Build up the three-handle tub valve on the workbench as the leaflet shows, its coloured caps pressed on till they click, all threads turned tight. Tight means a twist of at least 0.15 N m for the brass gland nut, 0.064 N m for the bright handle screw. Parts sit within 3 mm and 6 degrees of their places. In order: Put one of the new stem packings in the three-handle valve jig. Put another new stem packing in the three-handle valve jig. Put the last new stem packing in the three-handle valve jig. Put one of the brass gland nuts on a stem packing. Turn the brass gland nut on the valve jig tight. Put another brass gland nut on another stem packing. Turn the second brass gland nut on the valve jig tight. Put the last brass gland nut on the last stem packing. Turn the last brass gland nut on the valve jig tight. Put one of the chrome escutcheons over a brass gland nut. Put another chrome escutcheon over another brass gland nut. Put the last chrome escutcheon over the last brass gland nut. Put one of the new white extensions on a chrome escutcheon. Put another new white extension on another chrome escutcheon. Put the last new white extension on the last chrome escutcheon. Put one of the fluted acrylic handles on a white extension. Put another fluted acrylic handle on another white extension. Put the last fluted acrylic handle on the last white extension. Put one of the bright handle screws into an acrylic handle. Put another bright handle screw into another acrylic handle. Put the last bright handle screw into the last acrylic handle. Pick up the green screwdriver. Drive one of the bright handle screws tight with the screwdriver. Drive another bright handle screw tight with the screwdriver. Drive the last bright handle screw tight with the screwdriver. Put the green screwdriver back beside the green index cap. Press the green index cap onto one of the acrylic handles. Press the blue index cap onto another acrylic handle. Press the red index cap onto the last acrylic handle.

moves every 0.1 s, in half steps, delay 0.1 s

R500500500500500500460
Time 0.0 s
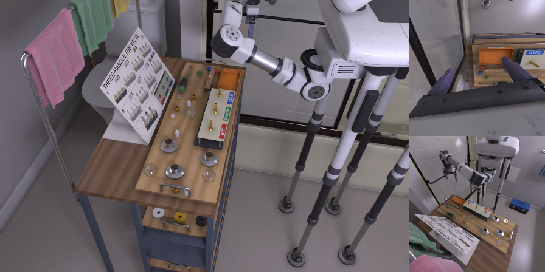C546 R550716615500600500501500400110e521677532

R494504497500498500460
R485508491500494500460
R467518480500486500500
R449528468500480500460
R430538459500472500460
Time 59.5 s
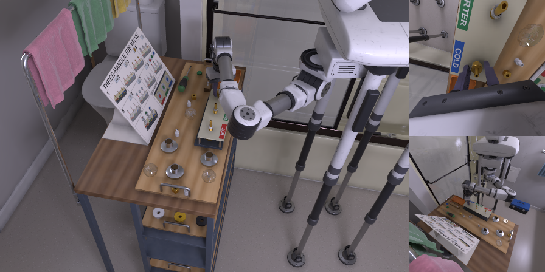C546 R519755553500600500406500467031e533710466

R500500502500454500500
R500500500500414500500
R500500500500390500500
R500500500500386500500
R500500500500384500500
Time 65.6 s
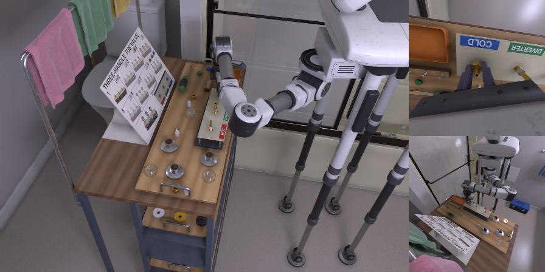C546 R519755554500600500506500400021e533708466

R502500500500614500500e503490496
R502500498500614500500
R500500498500612500500
R500500498500608500500
R500500498500580500500
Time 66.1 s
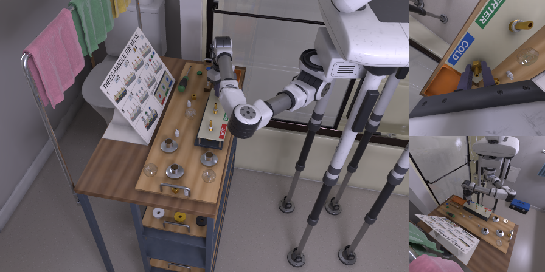C546 R519755554500600500420500440021e533709466

R500500498500548500510
R500500498500522500500
hold
hold
R500498500500492500500
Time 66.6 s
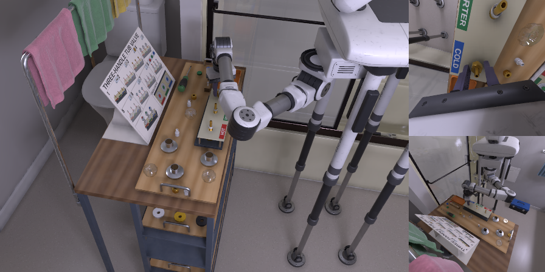C546 R519755554500600500405500468031e533712466

R500498500500456500500
R500500500500418500500
R500500500500396500500
R500500502500392500500
R500500502500392500500
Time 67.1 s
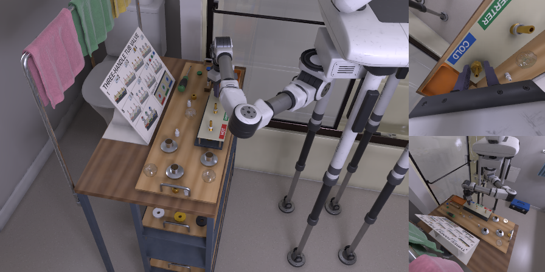C546 R519755554500600500437500422031e533709466

R500500500500392500500
R500500500500390500500
R502500500500390500500
R500500500500390500500
R500500500502392500500
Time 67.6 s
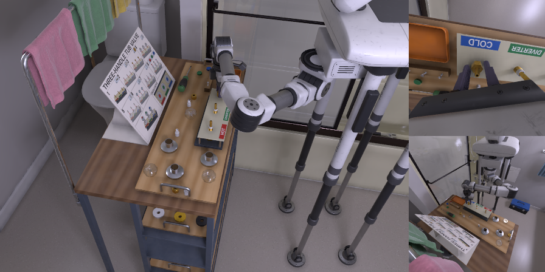C546 R519755554500600499527499404031e535702466

R500500500502392500500
R500500500500392500500
R500498500500390498500
R500500500500390500500
R500500500500392500500
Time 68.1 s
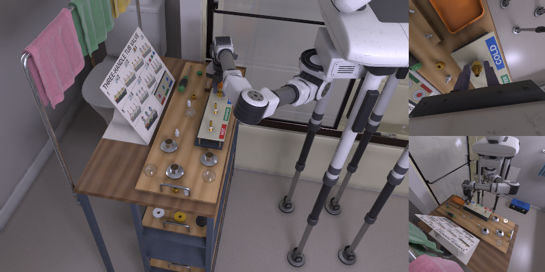C546 R519755554500600500594500466031e537694466

R500500500500392500500
R500500500500392500500
R500500500500390500500e502494500
R500498500500390500500
R500500500500392500500e502496500
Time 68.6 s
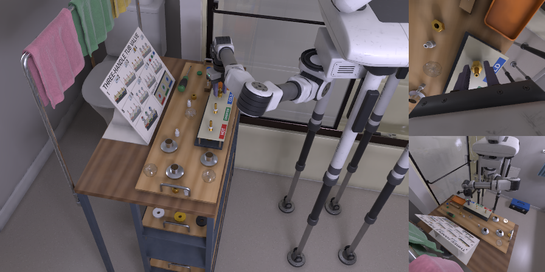C546 R519755554500600500582500557031e539686467

R500500500500392500500e500504498
R500500500500398500500
R500500500500432500500e502494500
hold
hold
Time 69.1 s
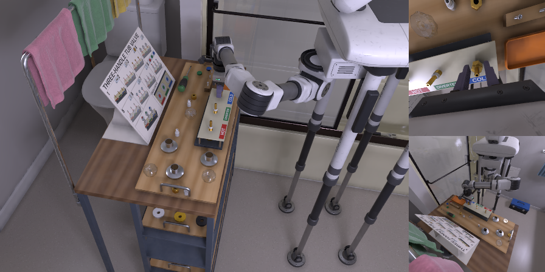C546 R519755554500600500520500598031e539685467

R498500500500500500494
hold
R500500500
hold
R500500500500500500494
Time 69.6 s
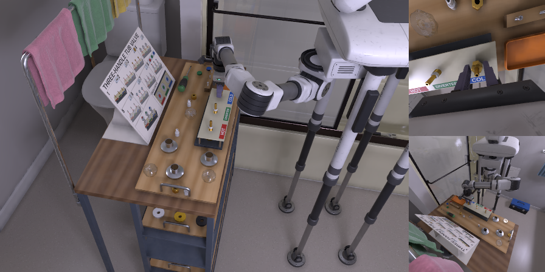C546 R519755554500600500519500598025e539686467

R500500500500500500494
R500500500500500500494
hold
hold
R500500500500500500494
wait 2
R500500500500546500500
R500500500500592500500
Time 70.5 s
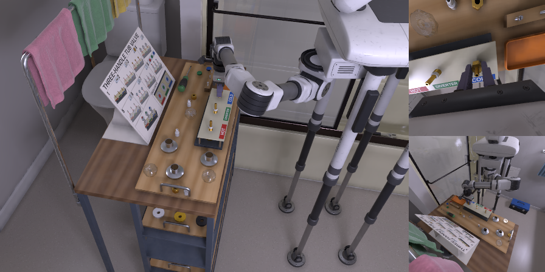C546 R519755554500600500521500598021e539685467

R500500500500616500500
R500500500500616500500
R500500500502616500500
R500500500502616500500
R500500500500616500500
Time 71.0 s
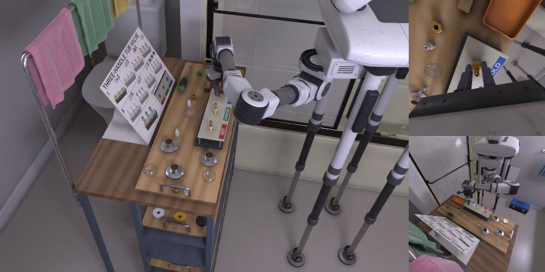C546 R519755554500600500593500536021e537694466

R500500500500616500500e490540500
R500500500500616500500
R500500500500618500500
R500500500500618500500
R500500500500616500500
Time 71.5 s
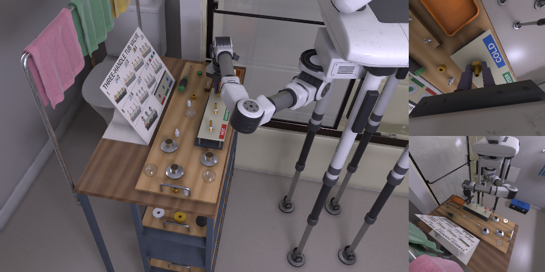C546 R519755554500600500580500439021e535703466

R500500500500616500500
R500500500500612500500
R500500500500584500500
R500500500500552500500
R502500500500524500500
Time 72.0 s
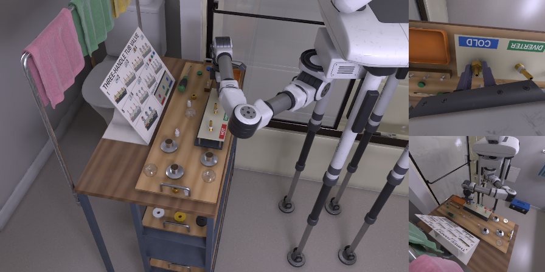C546 R519755554500600500506500400023e533709466

hold
hold
R502500498500502500510
R502500498500502500508
hold
hold
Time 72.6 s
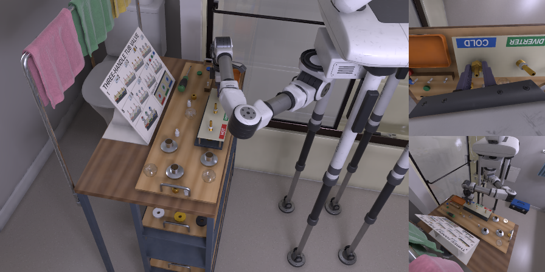C546 R519755554500600500500500400031e533710466

R500498500
R498486502e502476500
R498470502500500500506e506452499
R498444502e506446501
R491430504e500454510
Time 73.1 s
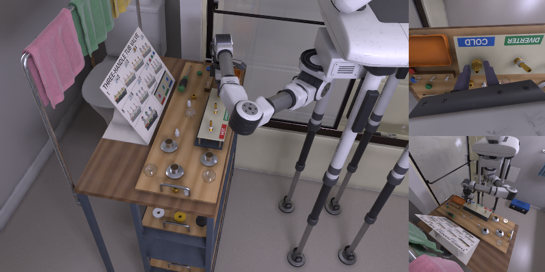C546 R519751554500600500500500400031e534705466

R460460517500492498500e485474526
R427506533500484498500
R409542542500480500500
R409552542500480502500
R416554537500480502500
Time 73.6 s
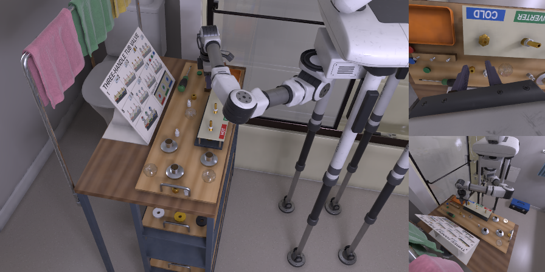C546 R504748560500600500510500401037e529700473

R427552533500480502500
R449544521
R474534511
R491518502
R498508502
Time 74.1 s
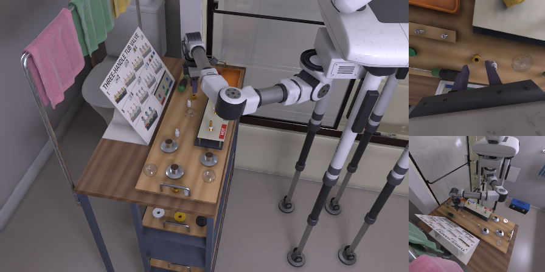C546 R491759566500600500520500402037e523705482

hold
hold
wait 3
R502510500
R502522500
R502540500500498498500
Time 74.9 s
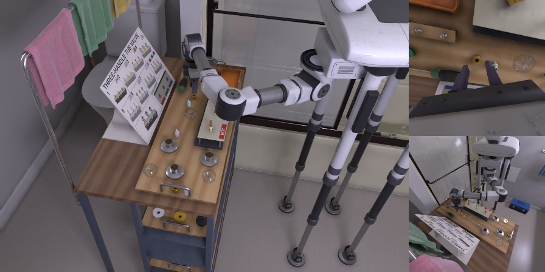C546 R491760566499600500520500402037e523706483

R500550500
R500546500
R500532500
R502518500
R500510500
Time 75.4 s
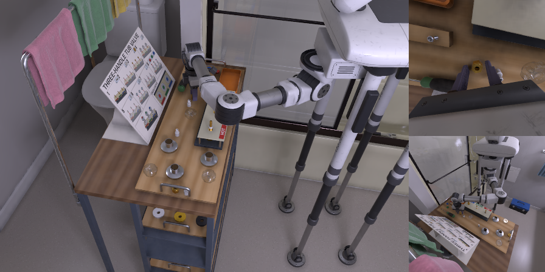C546 R491770566500600500521500402037e522710482

hold
R500500500
R500498500500500500494
hold
R500500500
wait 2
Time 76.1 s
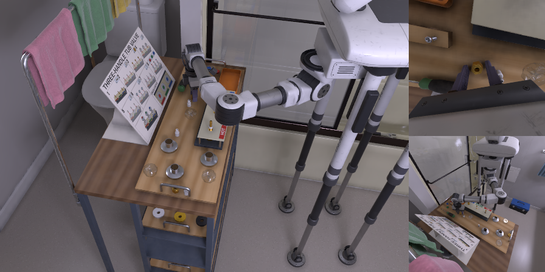C546 R491771566500600500521500402031e522711482

R500500500500500500494
hold
R500500500500500500494
hold
R500500500500500500494
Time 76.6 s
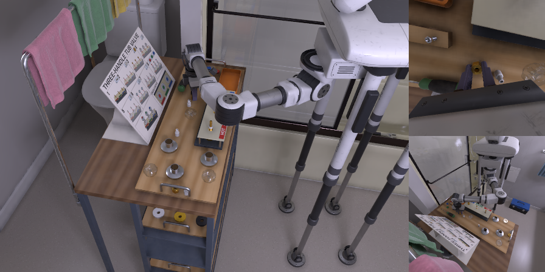C546 R491771566500600500521500402021e522711482

hold
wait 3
R500488500
R503474496
R511454482
R521442461
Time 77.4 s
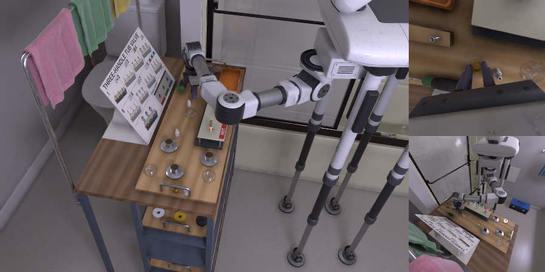C546 R492768566500600500521500402021e522710482

R533438441502500500500
R544440429
R547442421
R547442419
R549442420
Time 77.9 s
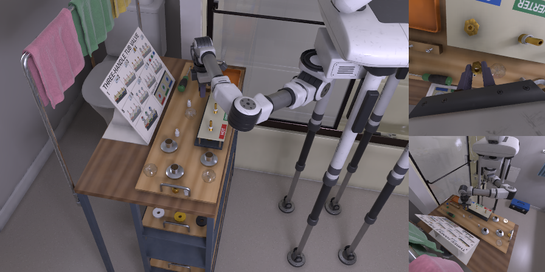C546 R501752550500600501521501402021e533703468

R549446420
R547456423
R541470430e576468449
R529492450e559472464
R517508473
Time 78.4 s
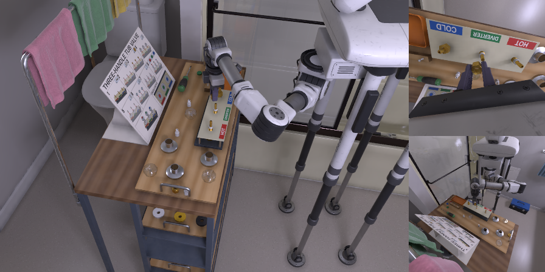C546 R513742531500600501521501402021e551698452

R506512491
hold
R500500500
hold
hold
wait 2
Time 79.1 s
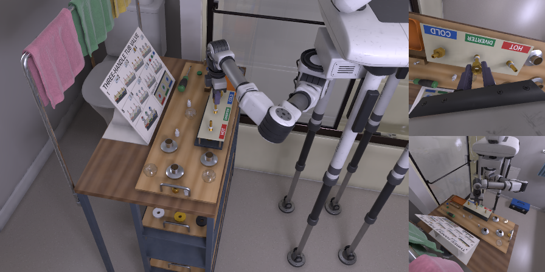C546 R514743529501600500521500402021e555696449

R500506500
R500514500
R500518500
R500518500
R500520500
R500526500
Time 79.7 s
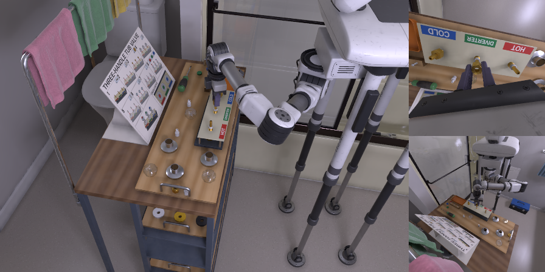C546 R514746529501600501521500402021e555698449

R500530500
R500532500
R500526500
R500520500
R500510500
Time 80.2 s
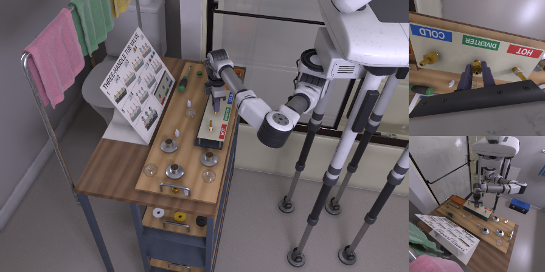C546 R514753529501600501521500402021e554701449

hold
hold
R500502500500540500500
R500502500500582500500
R500502500500604500500
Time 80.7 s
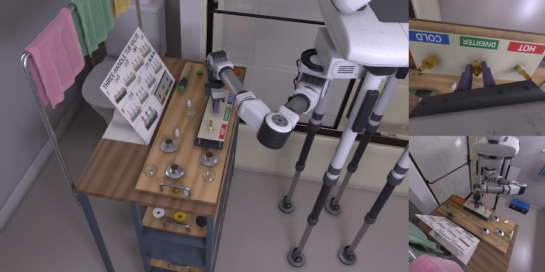C546 R514754529500600500504500400021e554703449

R500502500500606500500
R500502500500606500500
R500502500500602500500
R500502500500578500500
R500502500500548500510
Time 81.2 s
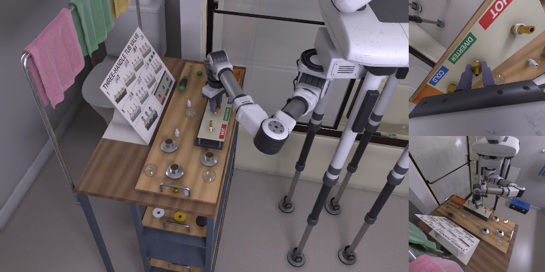C546 R514754529501600500425500433021e552709449

R500502500500522500500
hold
hold
hold
hold
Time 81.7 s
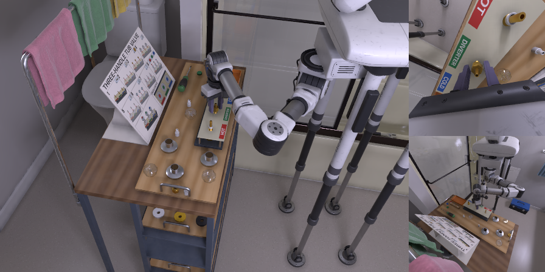C546 R514755529501600500417501445031e552710449

R500500500500494500500
R500500500500456500500
R500500500500414500500
R500500500500390500500
R500500500500386500500
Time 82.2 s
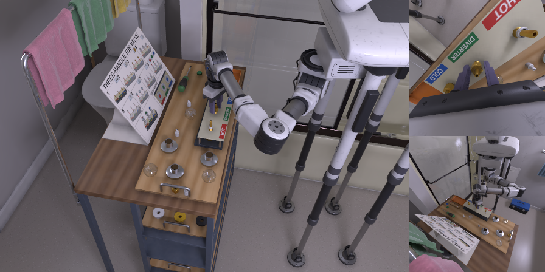C546 R514755529501600500444500417031e553709449

R500500500500384500500
R500498500500384500500
R500498500500384500500
R500500500500386500500
R500500500500386500500
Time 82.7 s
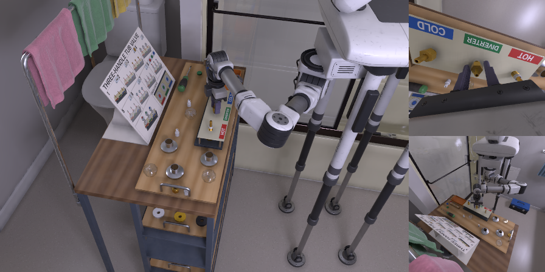C546 R514755529500600500540500408031e554701449

R500500500500384500500
R500500500500384500500
R500500500500386500500
R500500500500386498500
R500500502500384498500
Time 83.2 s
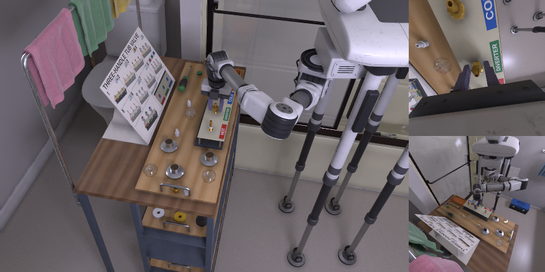C546 R514755529500600500599500484031e556693450

R500500500500384500500
R502500500500384500500e504492501
R500500500500384500500
R500500500500386500500e500504498
R500500500500386500500e500502500
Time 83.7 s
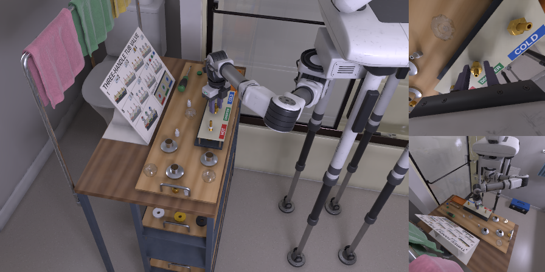C546 R514755529501600500566499575031e558687451

R500500500500384500500
R498500500500384500500e500502500
R500498500498384500500e500500498
R500500500500386500500e496512499
R500500500500384500500e498504500
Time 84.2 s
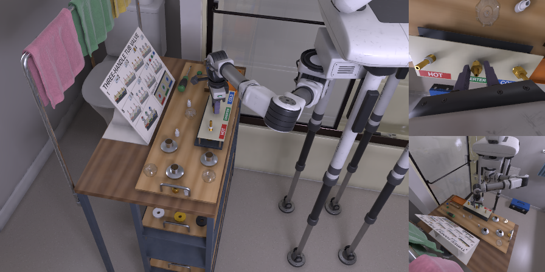C546 R514755529500600500472500596031e558687451

R500500500500384500500
R500500500500392500500e498504502
R500500500500430500500e494518499
R500500500500470500500
hold
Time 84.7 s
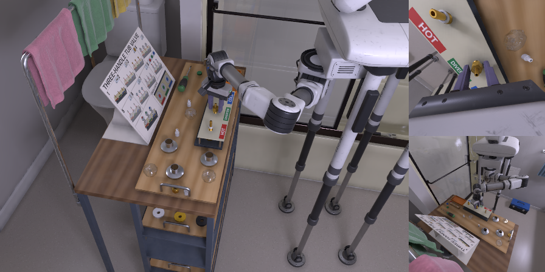C546 R514755529500600500411500546031e557688451

R500500500500500500494
hold
hold
hold
hold
R500500500500500500494
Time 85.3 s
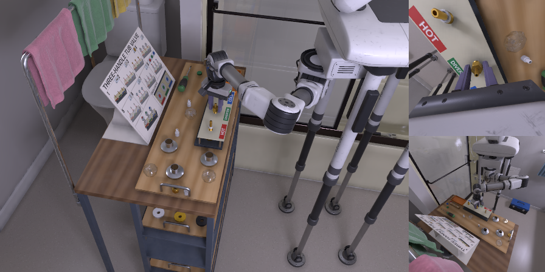C546 R514755529500600500411500545025e557688451

hold
R500500500500500500494
hold
hold
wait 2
R500500500500544500500
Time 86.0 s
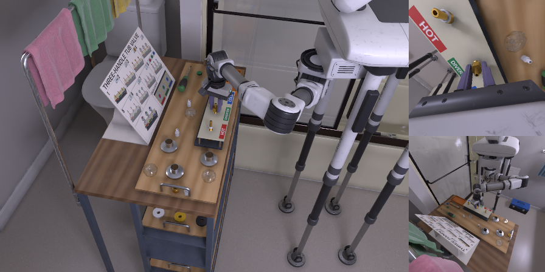C546 R514755529500600500411500545021e557688450

R500500500500588500500
R500500500500610500500
R500500500500612500500e491540492
R500500500500612500500
R500500500500612500500
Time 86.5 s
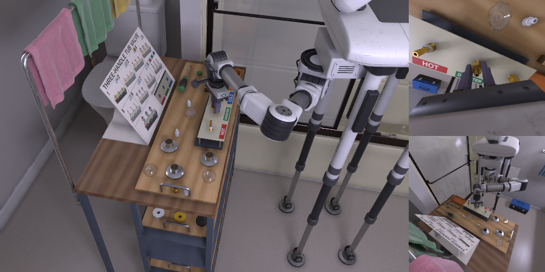C546 R514755529500600500468500595021e556694449

R500500500500612500500
R500500500500612500500
R500500500500612500500e492538497
R500500500502612500500
R500500500502612500500
